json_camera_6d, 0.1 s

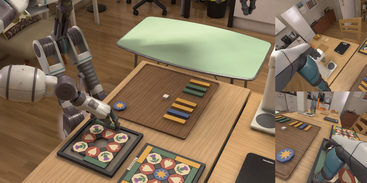R -138 133 1671, 17 59 79, 88 27 -39, 66, tips 21 1 153, 21 118 155, 9 56 78. L 379 -346 1531, 1 80 59, -65 -45 62, 119, tips 22 14 152, 30 -130 154, 6 -130 154. Camera 1135, -1 -80 -59
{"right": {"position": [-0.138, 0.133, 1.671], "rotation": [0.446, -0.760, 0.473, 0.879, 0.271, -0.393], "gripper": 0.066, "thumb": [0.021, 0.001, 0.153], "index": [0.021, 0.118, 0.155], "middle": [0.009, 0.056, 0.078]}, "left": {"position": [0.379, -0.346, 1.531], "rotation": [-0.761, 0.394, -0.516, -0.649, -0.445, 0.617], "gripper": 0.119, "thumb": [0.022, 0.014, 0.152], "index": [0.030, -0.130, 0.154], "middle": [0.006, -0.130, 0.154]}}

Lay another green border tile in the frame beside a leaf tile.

{"right": {"position": [-0.138, 0.134, 1.672], "rotation": [0.446, -0.760, 0.473, 0.879, 0.271, -0.393], "gripper": 0.051, "thumb": [0.022, 0.010, 0.154], "index": [0.021, 0.111, 0.156], "middle": [0.009, 0.056, 0.078]}, "left": {"position": [0.379, -0.346, 1.531], "rotation": [-0.761, 0.393, -0.516, -0.649, -0.446, 0.617], "gripper": 0.119, "thumb": [0.022, 0.014, 0.152], "index": [0.030, -0.130, 0.154], "middle": [0.006, -0.130, 0.154]}}
